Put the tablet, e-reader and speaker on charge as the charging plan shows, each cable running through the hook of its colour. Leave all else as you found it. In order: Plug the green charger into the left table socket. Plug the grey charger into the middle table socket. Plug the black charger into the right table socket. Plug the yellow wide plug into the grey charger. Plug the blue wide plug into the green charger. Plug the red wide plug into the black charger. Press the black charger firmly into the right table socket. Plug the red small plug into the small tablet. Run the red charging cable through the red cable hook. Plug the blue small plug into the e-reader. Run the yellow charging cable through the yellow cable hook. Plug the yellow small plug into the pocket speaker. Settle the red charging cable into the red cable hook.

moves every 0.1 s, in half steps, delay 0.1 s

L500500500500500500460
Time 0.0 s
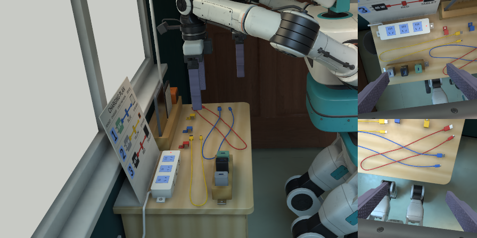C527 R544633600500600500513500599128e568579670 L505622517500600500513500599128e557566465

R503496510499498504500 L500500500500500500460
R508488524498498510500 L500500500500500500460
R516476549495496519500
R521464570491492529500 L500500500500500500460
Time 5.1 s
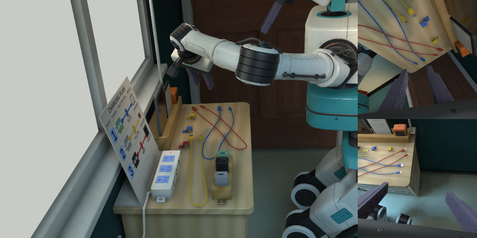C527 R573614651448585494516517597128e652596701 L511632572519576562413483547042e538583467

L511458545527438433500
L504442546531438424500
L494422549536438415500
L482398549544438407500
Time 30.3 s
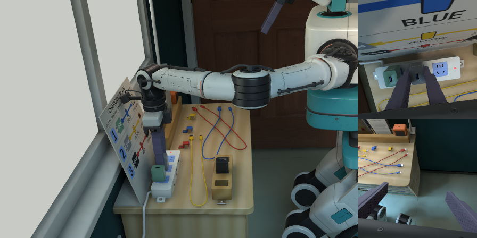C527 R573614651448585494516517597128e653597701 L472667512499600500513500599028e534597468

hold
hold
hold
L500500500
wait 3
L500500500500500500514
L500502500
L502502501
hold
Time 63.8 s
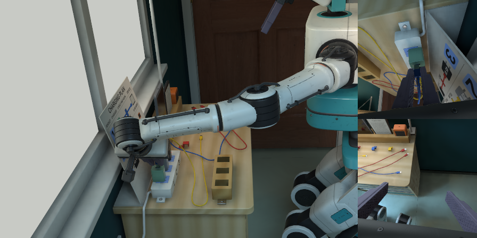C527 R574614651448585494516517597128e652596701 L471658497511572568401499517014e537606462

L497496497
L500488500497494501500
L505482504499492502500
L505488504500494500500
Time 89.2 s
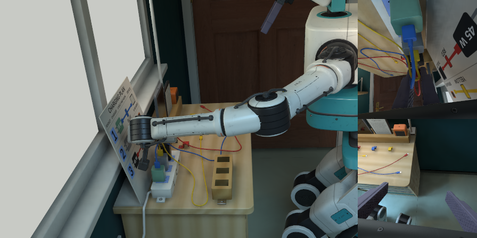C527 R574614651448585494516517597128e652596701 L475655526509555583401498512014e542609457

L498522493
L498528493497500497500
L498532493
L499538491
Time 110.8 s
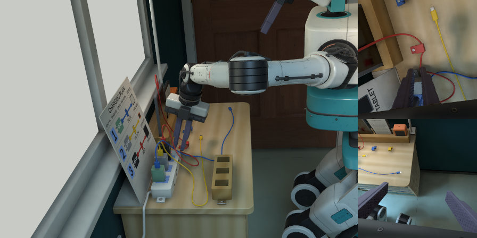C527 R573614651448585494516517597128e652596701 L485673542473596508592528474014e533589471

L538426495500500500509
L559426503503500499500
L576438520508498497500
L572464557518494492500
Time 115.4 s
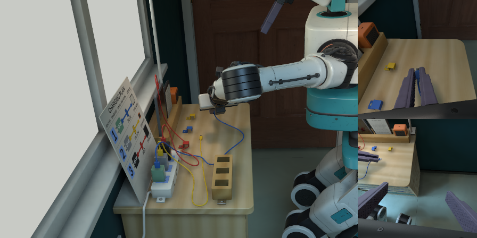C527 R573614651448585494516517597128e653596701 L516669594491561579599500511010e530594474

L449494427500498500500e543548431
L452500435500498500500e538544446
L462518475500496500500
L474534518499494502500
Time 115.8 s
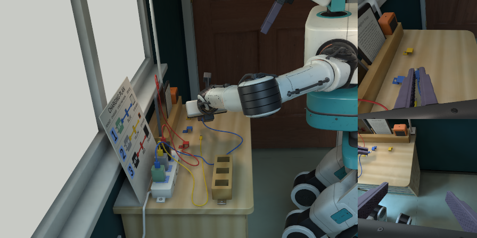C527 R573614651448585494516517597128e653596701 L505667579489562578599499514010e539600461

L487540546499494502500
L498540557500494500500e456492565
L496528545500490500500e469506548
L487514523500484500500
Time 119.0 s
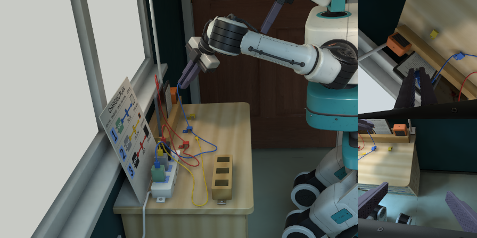C527 R573614651448585494516516597128e652596701 L490642599446580526541552425010e526575507

L494478504456540515500
L494476504455540517500
L492476505456538515500e516474538
L487480506458534514500e514478535
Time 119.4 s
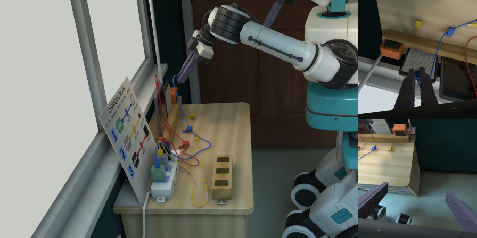C527 R573614651448585494516516597128e652596701 L489637599443581515509525403010e529570515

L470490506470526510500e506494528
L450498507483516506500
L450504507492508503500
L460506504
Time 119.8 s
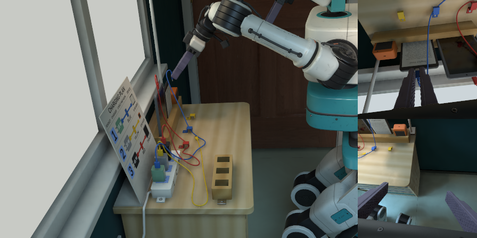C527 R574614651448585494516516597128e652596701 L482634601439579508488501401010e530568522

L478504502
hold
hold
L500500500
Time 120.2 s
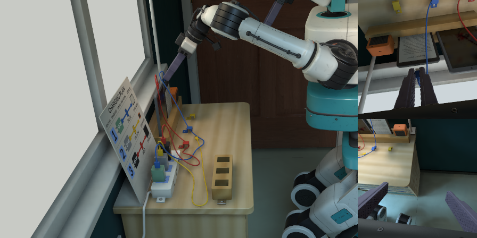C527 R573614651448585494516516597128e652596701 L477635601439579508487500401010e529570523

L498500499502500494500
L499506497514502473500
L498510493526502454500
L498510493520502465500
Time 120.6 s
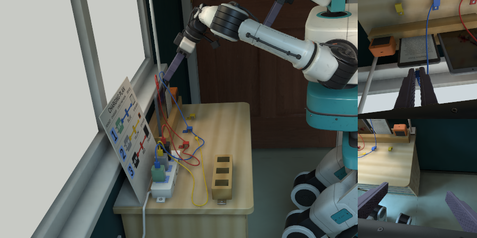C527 R574614651448585494516517597128e652596701 L477635601446583512487505401010e528572520

L498510499
L499508502
L496504499
L493502495
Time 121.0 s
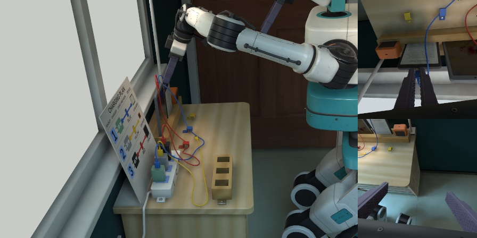C527 R574614651448585494516517597128e652596701 L476637601459589520488516402010e526576515

L493502495
L495504496
L496504494499498502500
L500504496493500512500
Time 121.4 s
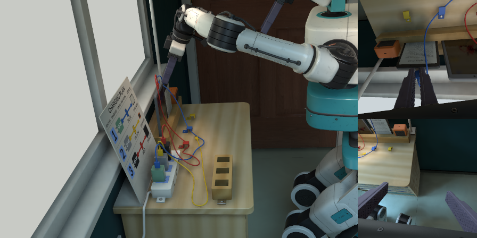C527 R574614651448585494516517597128e652596701 L475637600459589520488516402010e525576515

L503506499487500523500e511476517
L506510502484498526500
L507512503484498524500
L506516502488500515500
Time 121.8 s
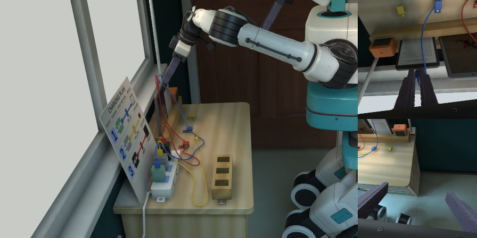C527 R574614651448585494516517597128e653596701 L476637600446583514486508401010e527573518

L504522501490500503500
L504530500495500496500
L504538500497500492500
L504536500
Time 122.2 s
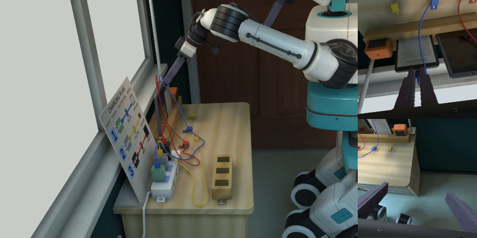C527 R574614651448585494516516597128e653596701 L476638601439579509486501401010e528572522

hold
hold
hold
L502516501499502491512
L502504501
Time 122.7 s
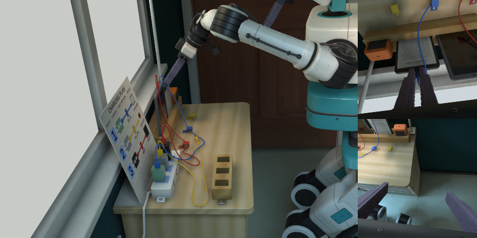C527 R574614651448585494516516597128e653596701 L477639601439579509486500401010e528572522

L500502500
L502502501
hold
L502496501
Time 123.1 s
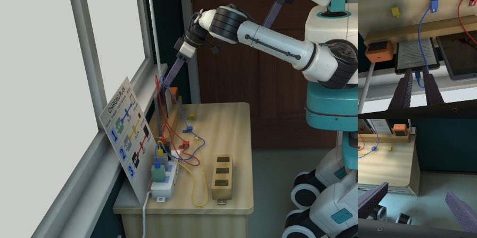C527 R573614651448585494516517597128e652596701 L477639601442581509486500401022e528572522

L511484498
L523466496
L534448494e518466492
L543440493501498498493
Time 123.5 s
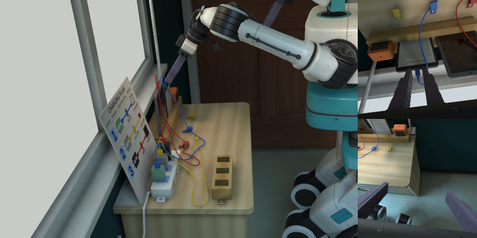C527 R573614651448585494516517597128e652596701 L480636600442581509486500401022e529570520

L546454479504486495500
L543480461511474489500
L535514447517462483500
L529540436521454478500e494508453
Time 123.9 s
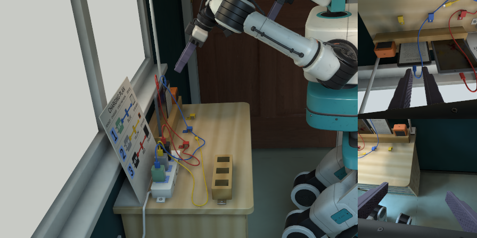C527 R574614651448585494516517597128e652596701 L489626595445583507496505400021e532564516

L526552433522450476500
L526552433522448476500
L524552432520448476500
L523554434517448477500
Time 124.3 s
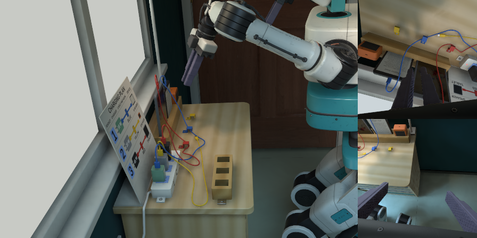C527 R573614651448585494516517597128e652596701 L495636581458591503534519408015e530567504

L519556432515446478500e499524446
L516558431513444477500e501524447
L513560432510444478500e501530447
L510562433508444479500e501534453
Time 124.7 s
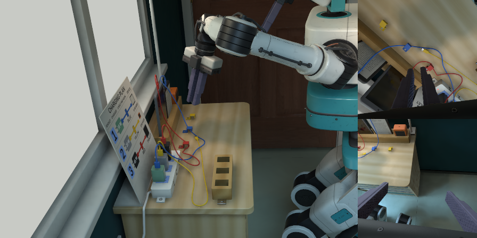C527 R573614651448585494516517597128e653596701 L499648565473596501572521433015e530573491

L508562433506444479500e504532455
L508562433506446479500
L507560436505448481500
L505554442505452482500
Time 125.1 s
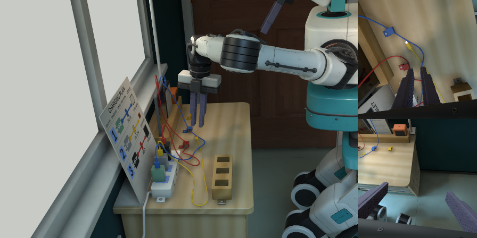C527 R573614651448585494516517597128e652596701 L501662550489599499595510471015e531581481

L503538458502464488500
L502524473501476492500
L502512488
L500504496500498500500
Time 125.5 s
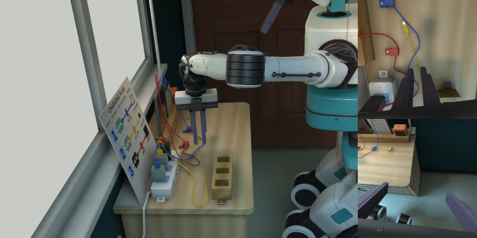C527 R573614651448585494516517597128e652596701 L502671541500600500600500500015e532587474

L500500500
hold
hold
hold
L500512500
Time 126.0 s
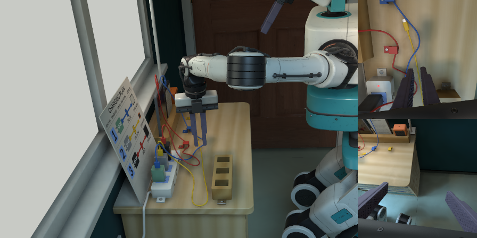C527 R573614651448585494516517597128e652596701 L502672540500600500600500501015e532587473

L500526500
L502534501
L502534501e496504505
L500530500
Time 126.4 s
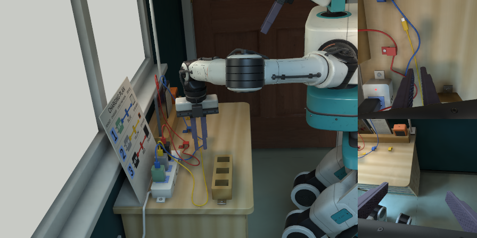C527 R573614651448585494516517597128e652596701 L502676540500600500600500501015e531589474

L500522500
L500512500
L500504500
L500504500500500500485
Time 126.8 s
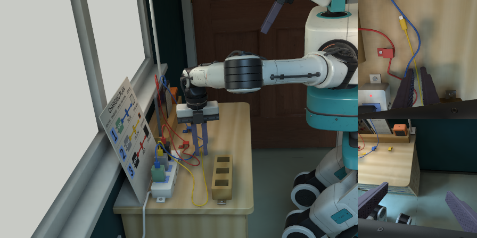C527 R574614651448585494516517597128e652596701 L503681540500600500600500501015e531590475

hold
hold
hold
hold
hold
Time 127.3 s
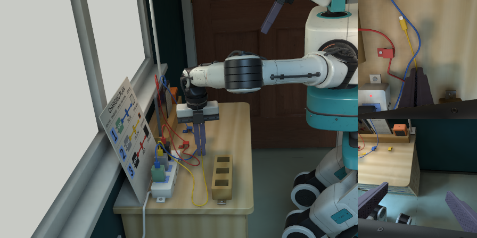C527 R574614651448585494516517597128e652596701 L503681540500600500600500501002e531590475

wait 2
L504502484500492500500
L510500468500484500500
L513500456500484500500
L510500452501488498500
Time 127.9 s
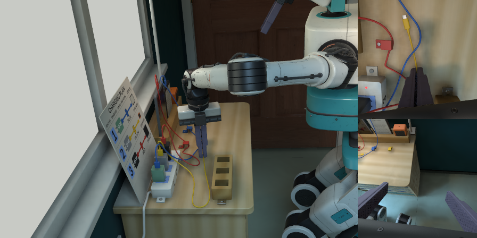C527 R573614651448585494516517597128e652597701 L504681536500600500600500508002e532590472

L508500452499492497500
L507500449500496500500e532522454
L503500448499502502500e535522453
L502500449500508500500
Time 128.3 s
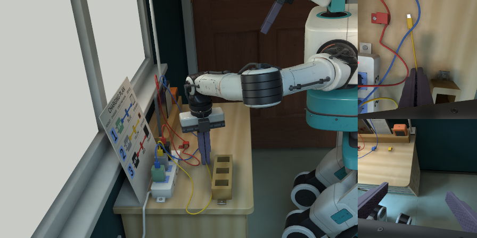C527 R573614651448585494516517597128e652597701 L506681525500600501599500513002e539594462

L500500460498514499500
L501500470498518499500
L501500481500520500500
L502500490500522500500
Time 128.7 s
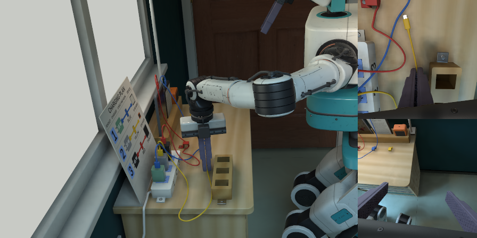C527 R573614651448585494516517597128e652596701 L506681517500600500600500501002e545597455

L502500494500522500500
L501500496500522500500
L501500496500520500500
L503500497500518500500
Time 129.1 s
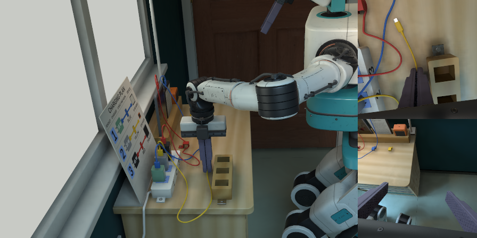C527 R573614651448585494516517597128e652596701 L506681515500600500599500484002e546598454

hold
L501500498
L500500500500500500500
L500500500
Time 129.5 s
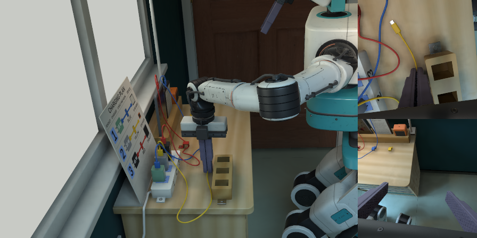C527 R573614651448585494516517597128e652596701 L506681515500600500598500478002e547598453

L500500500500500500513
hold
hold
hold
hold
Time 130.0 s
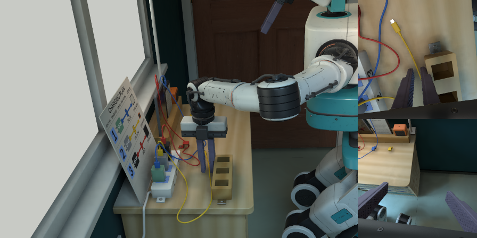C527 R573614651448585494516517597128e652596701 L506681515500600500598500478015e547598453

hold
hold
L500498500
L500496500
L500482500
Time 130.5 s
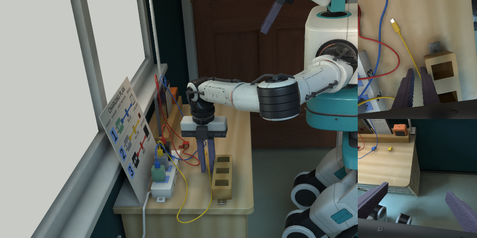C527 R573614651448585494516517597128e652596701 L506681515500600500598500478015e547598453

L499466502502500501508
L501448513510496502500
L505438527521490501500
L504448544533486502500
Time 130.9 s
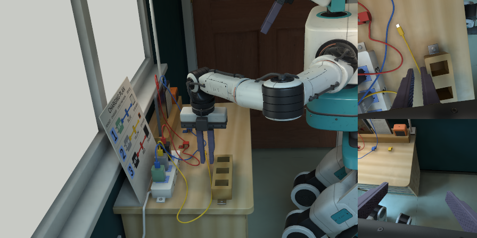C527 R573614651448585494516517597128e652596701 L507672517499600506598502481016e549597452

L505466560546482503500
L504476562551478502500
L502482556551478500500
L498494551554480499500
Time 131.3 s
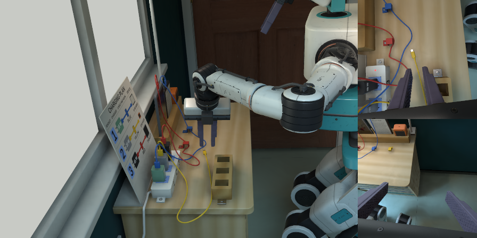C527 R573614651448585494516517597128e652596701 L508664529495592539600507497023e557602445

L494504543552482498500
L491508535548484497500
L489508528544486496500
L493506519533490498500
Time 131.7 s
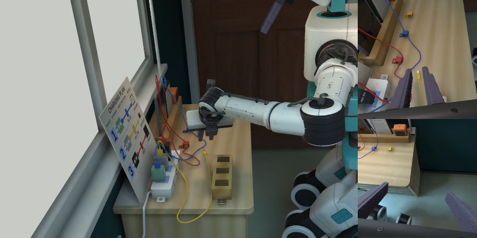C527 R573614651448585494516517597128e652596701 L506665538489572569599503512023e567607440

L494504511522492500500
hold
hold
hold
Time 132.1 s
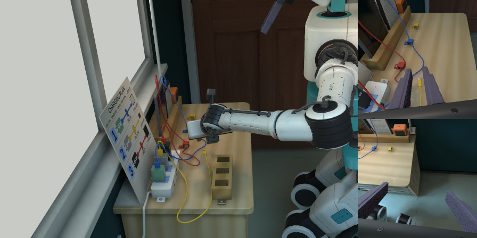C527 R573614651448585494516517597128e652596701 L505665540486562577598500517023e569609439

L500522500500508500500
L502542501500514500500
L499546502500512500500
L500544500500508500500
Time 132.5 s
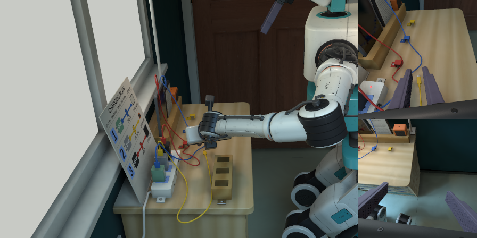C527 R573614651448585494516516597128e652596701 L505671541491562578599500511023e566608440

L502540501
L500532500
L500518500
hold
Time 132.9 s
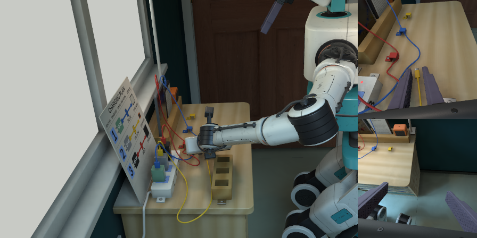C527 R573614651448585494516516597128e652596701 L505679541494561579600500508023e562608442

hold
L500504500500500500477
hold
hold
hold
